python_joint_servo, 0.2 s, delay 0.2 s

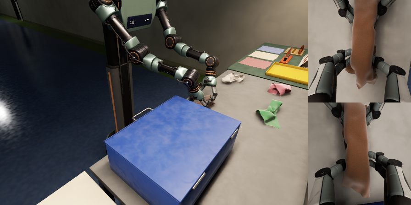R joints 33 -11 49 14 -71 1, 614 -46 863, 16 39 -91, 99 -2 16, 40, tips 0 -30 145, 12 27 147, -12 27 147. L joints 32 -10 51 14 -72 0, 614 58 865, 16 -38 -91, -99 -2 -17, 39, tips 0 33 145, 12 -23 147, -12 -22 147. Torso joints 849. Base. Camera 941 -916 1458, -51 67 -54, 79 61 0
right.servo_j([0.576, -0.185, 0.854, 0.237, -1.242, 0.013])
right.gripper.move(0.040)
right.move_thumb(0.000, -0.030, 0.145)
right.move_index(0.012, 0.027, 0.147)
right.move_middle(-0.012, 0.027, 0.147)
left.servo_j([0.559, -0.166, 0.889, 0.251, -1.256, 0.008])
left.gripper.move(0.039)
left.move_thumb(0.000, 0.033, 0.145)
left.move_index(0.012, -0.023, 0.147)
left.move_middle(-0.012, -0.022, 0.147)
torso.move(0.849)
base.move(0.000, 0.000, 0.000)

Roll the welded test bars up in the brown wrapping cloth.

right.servo_j([0.503, -0.209, 1.012, 0.208, -1.141, -0.040])
right.gripper.move(0.024)
right.move_thumb(0.000, -0.001, 0.134)
right.move_index(0.012, 0.004, 0.139)
right.move_middle(-0.012, 0.004, 0.139)
left.servo_j([0.494, -0.165, 1.040, 0.253, -1.163, -0.059])
left.gripper.move(0.021)
left.move_thumb(0.000, 0.004, 0.136)
left.move_index(0.012, 0.000, 0.138)
left.move_middle(-0.012, 0.000, 0.138)
